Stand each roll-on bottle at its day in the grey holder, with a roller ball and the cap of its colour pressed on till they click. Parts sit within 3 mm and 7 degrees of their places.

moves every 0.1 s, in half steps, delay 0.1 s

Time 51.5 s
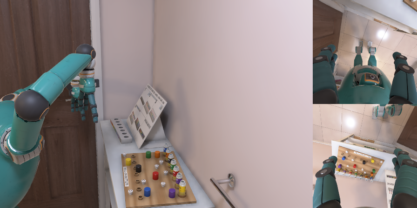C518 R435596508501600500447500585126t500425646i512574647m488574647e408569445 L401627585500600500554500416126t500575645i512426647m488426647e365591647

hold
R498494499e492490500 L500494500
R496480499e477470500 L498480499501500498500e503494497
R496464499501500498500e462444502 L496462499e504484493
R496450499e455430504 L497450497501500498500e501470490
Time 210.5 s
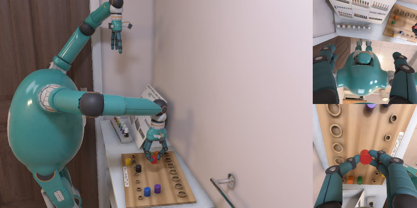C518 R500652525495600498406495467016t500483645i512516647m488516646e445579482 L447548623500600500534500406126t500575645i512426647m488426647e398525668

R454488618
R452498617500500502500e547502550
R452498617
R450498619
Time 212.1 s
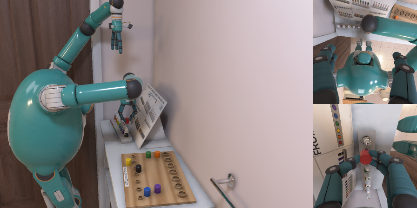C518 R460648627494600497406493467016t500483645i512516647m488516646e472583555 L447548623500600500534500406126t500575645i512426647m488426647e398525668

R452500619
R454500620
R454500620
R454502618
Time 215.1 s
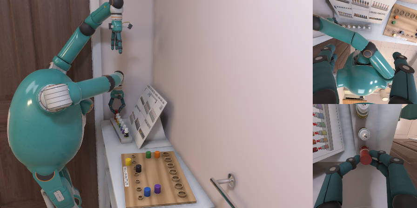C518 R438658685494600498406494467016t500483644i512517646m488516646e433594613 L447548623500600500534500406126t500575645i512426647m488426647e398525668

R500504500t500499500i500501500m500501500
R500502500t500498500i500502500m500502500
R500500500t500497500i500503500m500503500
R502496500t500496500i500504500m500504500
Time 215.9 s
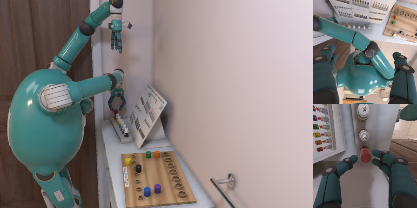C518 R438654684494600498406494467033t500474645i512525647m488524647e436591611 L446548623501600500534500406126t500575645i512426647m488426647e398525668

R537488408498490502500
R543494390498488502500
R548498383500486502500
R548502379500484502500
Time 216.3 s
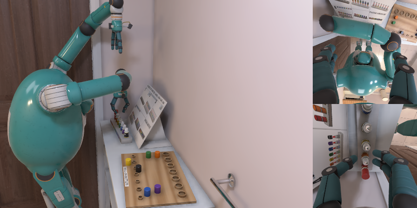C518 R447651663495600498409494459034t500474646i512525647m488525647e455587594 L447548623500600500534500406126t500575645i512426647m488426647e398525668

R548502379498482502500
R548500379498480500500
R550500379498478500500
R548502379498478502500
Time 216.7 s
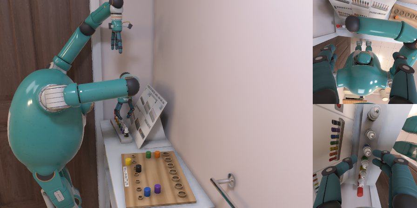C518 R457651637495600498415495447034t500474646i512525647m488525647e469585569 L447548623500600500534500406126t500575645i512426647m488426647e398525668

R548502381498480502500
R548500383498480500500
R550500383498478500500
R550500383500478502500
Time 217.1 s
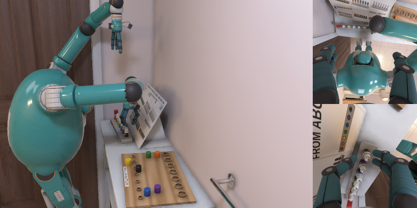C518 R467651611496600496425494435034t500474646i512525647m488525647e474585543 L447548623500600500534500406126t500575645i512426647m488426647e398525668

R548502383500480502500
R550500383500482500500
R559500390498482500500
R572500400498482500500
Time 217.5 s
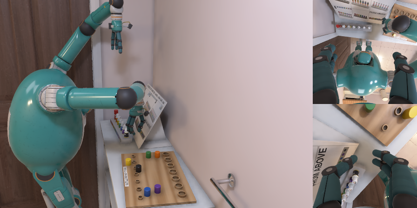C518 R478651586496600496435494424034t500474646i512525647m488525647e470584518 L447548623500600500534500406126t500575645i512426647m488426647e398525668

R590506418500482500500e477496451
R606512438500484500500
R597526459498486500500
R571546474498488498500
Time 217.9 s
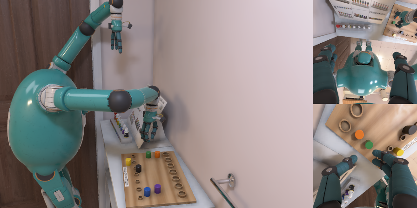C518 R498653569496600495445494417034t500474646i512525647m488525647e465584507 L447548623500600500534500406126t500575645i512426647m488426647e398525668

R544548485500492498500
R519538492
R504522498
R500510502
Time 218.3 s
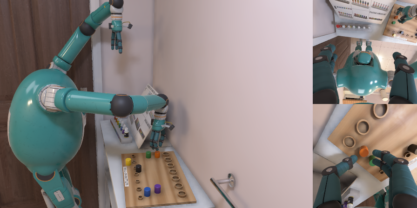C518 R506662566496600495449494414034t500474646i512525647m488525647e467589509 L447548623500600500534500406126t500575645i512426647m488426647e398525668

hold
hold
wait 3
R500498500
hold
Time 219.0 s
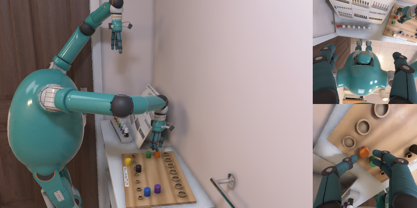C518 R506662566497600495449494414034t500474646i512525647m488525647e467589509 L447548623500600500534500406126t500575645i512426647m488426647e398525668

hold
hold
R502510502
R502522502
R500532502
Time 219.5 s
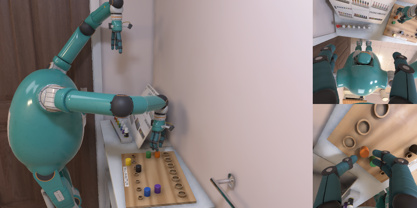C518 R506663566497600495449494414034t500474646i512525647m488525647e467591510 L447548623500600500534500406126t500575645i512426647m488426647e398525668

R500532502t500503500i500497500m500497500
R500524502t500506498i500495499m500496499
R500516500t500502500i500497500m500498500
Rt500506498i500495499m500495499
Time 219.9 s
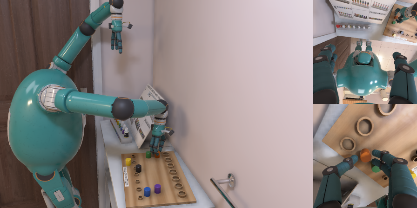C518 R506669566497600494449494414027t500478645i512522646m488522646e467593510 L447548623500600500534500406126t500575645i512426647m488426647e398525668

R500504500t500499501i500500501m500500501
Rt500502501i500497501m500497501
Rt500503501i500496500m500496500
Rt500505500i500494500m500495500
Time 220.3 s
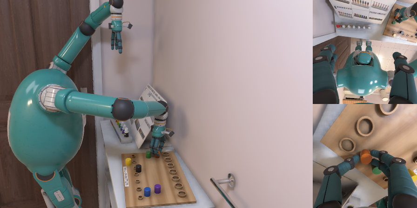C518 R506670566497600494449494414025t500479645i512520647m488521647e467593510 L447548623500600500534500406126t500575645i512426647m488426647e398525668

Rt500501500i500494500m500494500
Rt500505498i500496499m500496499
Rt500514494i500490495m500490496
Rt500523489i500484492m500485493
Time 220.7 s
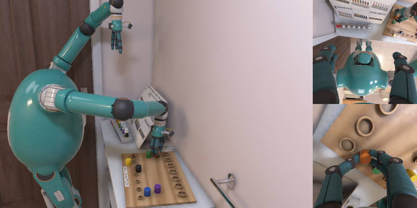C518 R506670566497600494449494414019t500481646i512517647m488517647e467593510 L447548623500600500534500406126t500575645i512426647m488426647e398525668

Rt500524489i500483493m500484493
Ri500483493m500484493
hold
hold
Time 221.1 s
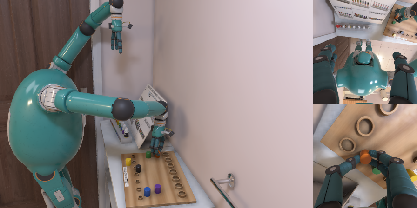C518 R506670566497600494449494414016t500483645i512516646m488516646e467593510 L447548623500600500534500406126t500575645i512426647m488426647e398525668

R500480500
R496454500
R485418504500504500500
R466400512500510500500
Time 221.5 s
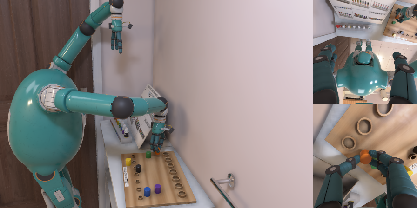C518 R505663566497600494448494415016t500483645i512516646m488516646e467591510 L447548623500600500534500406126t500575645i512426647m488426647e398525668

R435416525500514500500e489452489
R405446537498516502500
R395476558498516502500
R402492581500518502500
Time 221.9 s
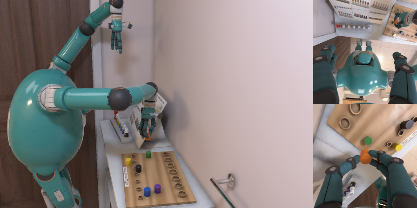C518 R487647575497600495438494421016t500483645i512516646m488516646e466581509 L447548623500600500534500406126t500575645i512426647m488426647e398525668

R420500601500520502500
R434500615500522502500
R444500622500524502500e527500612
R448500623500524500500
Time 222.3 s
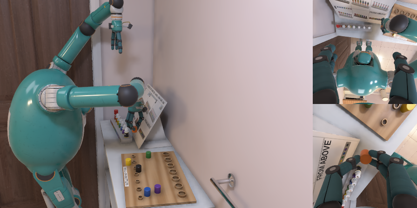C518 R472647600495600495427493432016t500483645i512516646m488516646e472582529 L447548623500600500534500406126t500575645i512426647m488426647e398525668

R450500623500524500500
R450502623502522500500
R450500623502522500500
R450500623502522500500
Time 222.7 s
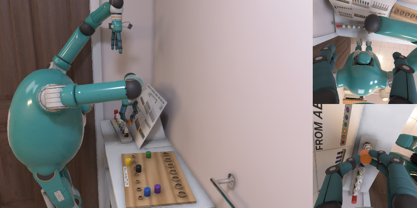C518 R462647623495600496418493444016t500483645i512516646m488516646e473583549 L447548623500600500534500406126t500575645i512426647m488426647e398525668

R450500623500522500500
R450500623500520498500
R450500623502518498500
R452502621502516500500
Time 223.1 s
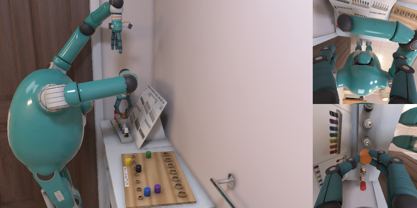C518 R452647650494600496410493457016t500483645i512516646m488516646e466584576 L447548623500600500534500406126t500575645i512426647m488426647e398525668

R458504606502514500500
R464506586502512498500
R477508560
R488510535
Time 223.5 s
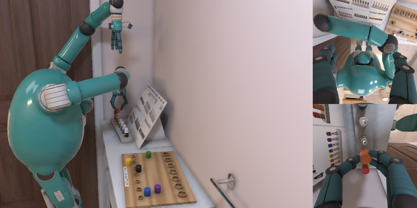C518 R442649672494600497406493467016t500483645i512516646m488516646e450586600 L447548623500600500534500406126t500575645i512426647m488426647e398525668

R496506516
hold
hold
hold
R500508500
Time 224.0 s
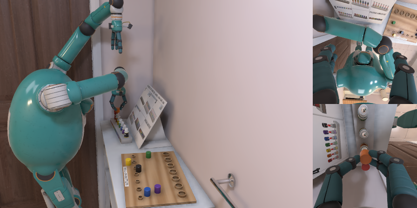C518 R442649674494600498406494467016t500483645i512516646m488516646e448587601 L447548623500600500534500406126t500575645i512426647m488426647e398525668

R500518500
R500522500
R500522500
R500526500
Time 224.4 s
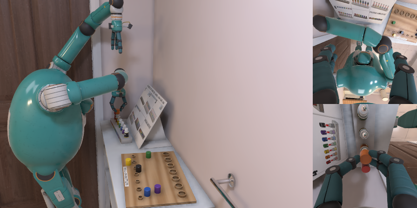C518 R442652674494600498406494467016t500483645i512516646m488516646e448588601 L447548623500600500534500406126t500575645i512426647m488426647e398525668

R500526500
R500522500
R500518500
R500516500
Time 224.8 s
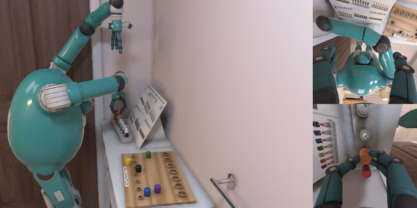C518 R442657674494600498406494466016t500483645i512516646m488516646e448591602 L447548623500600500534500406126t500575645i512426647m488426647e398525668

R500516500
hold
hold
hold
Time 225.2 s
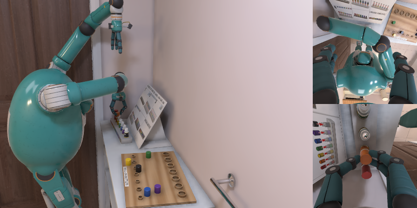C518 R442658674494600498406494467016t500483644i512517646m488516646e448591602 L447548623500600500534500406126t500575645i512426647m488426647e398525668

Rt500521491i500482493m500483493
Rt500516493i500486495m500487495
R500508498t500506498i500495499m500495499
R500504498t500499500i500501500m500501500
R500502500t500498500i500502500m500502500
R500500500t500497500i500503500m500503500
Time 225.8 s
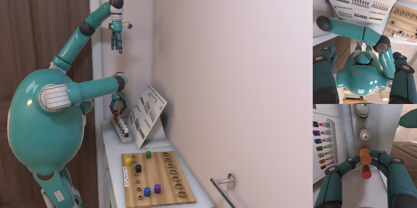C518 R442658674494600498406494466020t500481644i512518646m488518646e448591602 L447548623500600500534500406126t500575645i512426647m488426647e398525668

R500496500t500497500i500504500m500504500
R500492498500502500500t500494500i500506500m500505500
R500482496
R504470486t500497500
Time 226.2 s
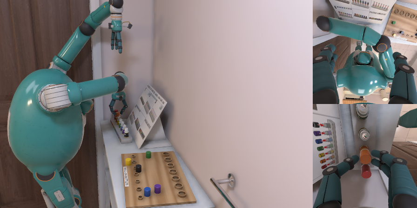C518 R442657674494600498406494467030t500476645i512523646m488523646e448591601 L447548623500600500534500406126t500575645i512426647m488426647e398525668

R512470449t500499501m500502501
R520478412t500499501
R527490384
R529498374
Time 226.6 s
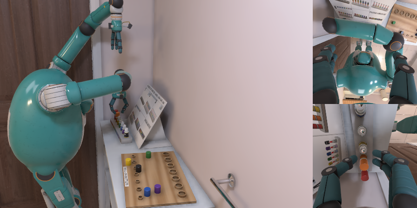C518 R445651661495600499406495467034t500474645i512525646m488525647e457586592 L447548623500600500534500406126t500575645i512426647m488426647e398525668

R529502370
R529500370
R529500370
R529502370
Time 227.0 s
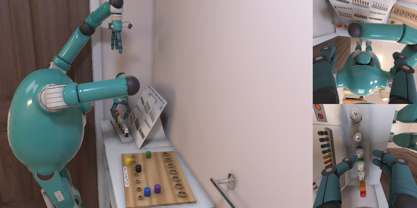C518 R451651634495600499406495467034t500474646i512525646m488525647e470584566 L447548623500600500534500406126t500575645i512426647m488426647e398525668

R529502370
R529502372
R529500372
R529500372
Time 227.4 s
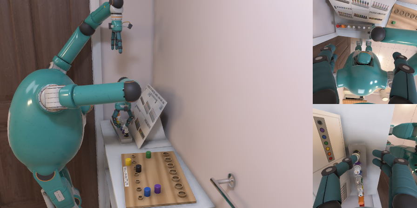C518 R457651606495600499406494467034t500474646i512525646m488525647e473583538 L447548623500600500534500406126t500575645i512426647m488426647e398525668

R529500374e467486371
R529502374e454482376
R529502374
R529502374
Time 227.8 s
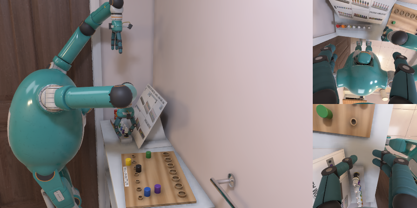C518 R463651578495600498406494467034t500474646i512525646m488525647e466580510 L447548623500600500534500406126t500575645i512426647m488426647e398525668

R528510378500500502500
R525522384
R521536404
R516546431
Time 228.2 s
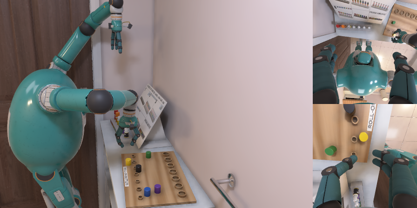C518 R469654552494600498406493467034t500474646i512525646m488525647e450578487 L447548623500600500534500406126t500575645i512426647m488426647e398525668

R510542463
R504532484
R500516496
R500506500
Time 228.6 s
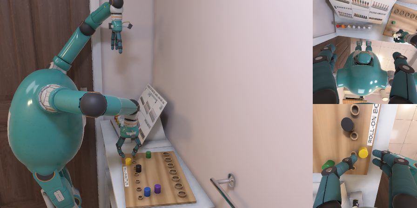C518 R470662545494600498406493467034t500474646i512525646m488525647e445580482 L447548623500600500534500406126t500575645i512426647m488426647e398525668

hold
hold
R504510504
R505522509
R503530508
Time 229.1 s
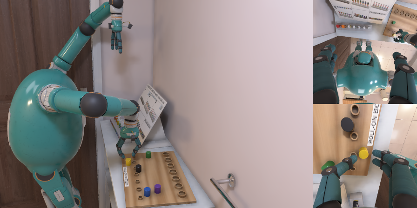C518 R471663545494600498406493467034t500474646i512525646m488525647e446580483 L447548623500600500534500406126t500575645i512426647m488426647e398525668

R502532504t500503500i500497500m500497500e509506505
R500526500t500506499m500495499
R502516502t500502500m500497500
R500508500t500507498i500495499m500494498
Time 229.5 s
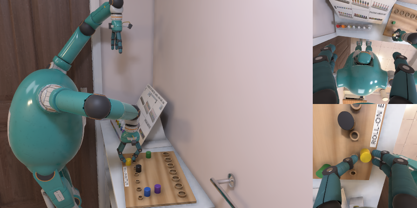C518 R471669546494600498406493467030t500476645i512523646m488523647e449582485 L447548623500600500534500406126t500575645i512426647m488426647e398525668

Rt500499500i500499500m500501500
Rt500503500i500497500m500497500
Rt500503501i500496501m500497501
Rt500503501
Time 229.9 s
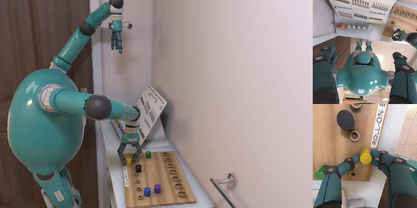C518 R471670546494600497406493467024t500479645i512521646m488520646e449583485 L447548623500600500534500406126t500575645i512426647m488426647e398525668

R500502500t500499500i500501500m500495500
Rt500504499i500496499m500497499
Rt500513495i500489496m500491497
Rt500518493i500486495m500489495
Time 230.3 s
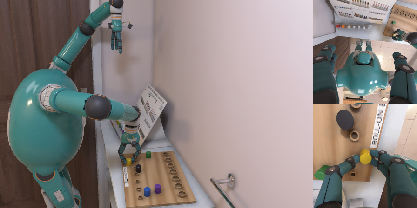C518 R471671546494600497406493467021t500480645i512519647m488517647e449583485 L447548623500600500534500406126t500575645i512426647m488426647e398525668

R500496500
R500478500m500489496
R500454504i500487495
R496422520
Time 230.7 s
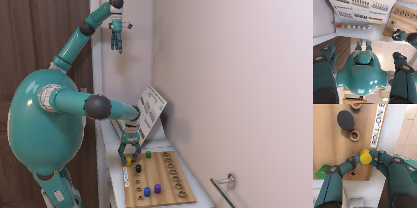C518 R471669546494600498406493467017t500483645i512518646m488516646e448582484 L447548623500600500534500406126t500575645i512426647m488426647e398525668

R491402543
R483416577t500517493i500486495m500488496
R476444606t500519491i500484494m500486495e562490572
R472472624t500521490i500482493m500485494e577500597
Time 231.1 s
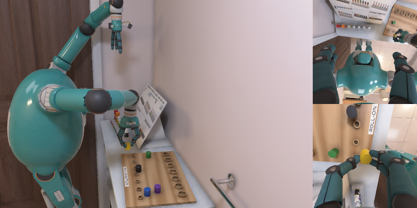C518 R469651556494600498406494467017t500483645i512518646m488516646e451577488 L446548623500600500534500406126t500575645i512426647m488426647e398525668

R471490630e576508613
R471498632500500500500e568512625
R471500632e553508631
R469504629
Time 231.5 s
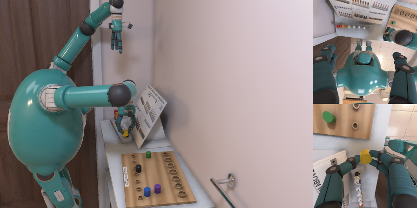C518 R463647584494600498406494467016t500483645i512518646m488516646e466578512 L447548623500600500534500406126t500575645i512426647m488426647e398525668

R471500632
R471500632
R471500632
R471500630
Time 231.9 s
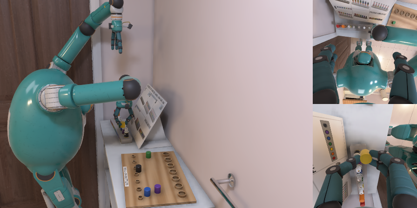C518 R456647616494600497406493467016t500483645i512518646m488516646e473581548 L447548623500600500534500406126t500575645i512426647m488426647e398525668

R469500631
R471500632
R471502628
R475504614
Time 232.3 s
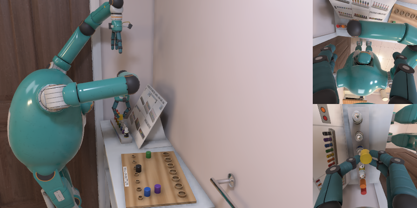C518 R450647644493600497406493467016t500483645i512518646m488516646e466583576 L447548623500600500534500406126t500575645i512426647m488426647e398525668

R481506594
R488508565502500498500
R494510538
hold
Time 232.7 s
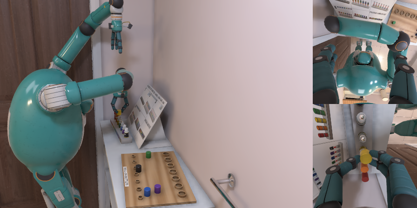C518 R446649661493600497406493467016t500483645i512518646m488516646e459585589 L447548623500600500534500406126t500575645i512426647m488426647e398525668

R502502504
hold
hold
R502508500
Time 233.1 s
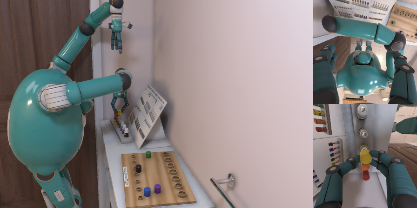C518 R445649663494600498406494467016t500483645i512518646m488516646e457585591 L447548623500600500534500406126t500575645i512426647m488426647e398525668

R502516500
R502522500
R500524500
R498526500
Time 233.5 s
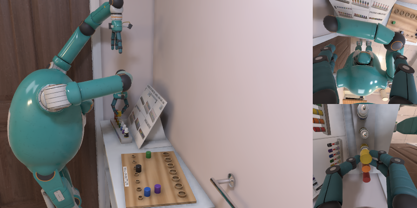C518 R446653663494600498406494467016t500483645i512518646m488516646e457588591 L447548623500600500534500406126t500575645i512426647m488426647e398525668

R498526500
R500522500
R500518500
R500514500
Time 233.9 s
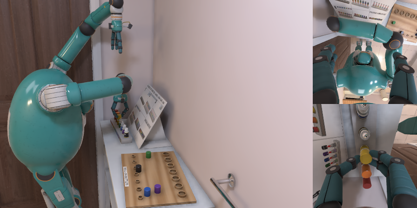C518 R446657663494600498406494467016t500484644i512518646m488516646e457590591 L447548623500600500534500406126t500575645i512426647m488426647e398525668

R500516500
hold
hold
hold
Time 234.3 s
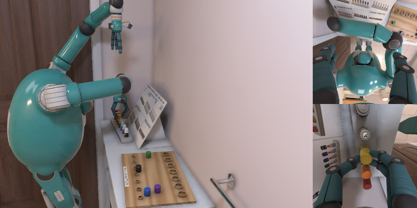C518 R446658663494600498406494467016t500484644i512518646m488516646e457590591 L447548623500600500534500406126t500575645i512426647m488426647e398525668

hold
R500508498t500511496i500490497m500492498
R500504498t500499500i500499500m500499500
R502502500t500499500i500501500m500501500
